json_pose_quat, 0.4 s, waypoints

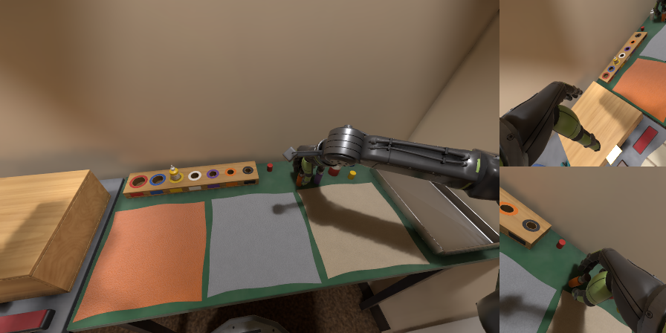R 490 -224 46, 1 0 -100, 100 -1 1, 37, tips 15 21 125, 24 73 125, 6 73 125, -10 40 66, -22 39 60. L 318 451 313, -1 0 -100, -94 34 1, 96, tips 15 12 123, 21 -106 124, 4 -106 125, -13 -107 122, -28 -104 102. Base. Head -8 45. Camera 101 -10 494, 70 -10 -71, -14 -99 0
{"right": {"position": [0.490, -0.224, 0.046], "rotation": [0.003, 0.709, 0.705, 0.004], "gripper": 0.037, "thumb": [0.015, 0.021, 0.125], "index": [0.024, 0.073, 0.125], "middle": [0.006, 0.073, 0.125], "ring": [-0.010, 0.040, 0.066], "little": [-0.022, 0.039, 0.060]}, "left": {"position": [0.318, 0.451, 0.313], "rotation": [0.003, 0.575, -0.818, -0.002], "gripper": 0.096, "thumb": [0.015, 0.012, 0.123], "index": [0.021, -0.106, 0.124], "middle": [0.004, -0.106, 0.125], "ring": [-0.013, -0.107, 0.122], "little": [-0.028, -0.104, 0.102]}, "base": [0.000, 0.000, 0.000], "head": [-0.139, 0.784]}

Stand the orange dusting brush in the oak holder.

{"right": {"gripper": 0.027, "thumb": [0.015, 0.027, 0.125], "index": [0.024, 0.068, 0.125], "middle": [0.006, 0.068, 0.125]}, "left": {"position": [0.318, 0.450, 0.313]}, "head": [-0.139, 0.783]}
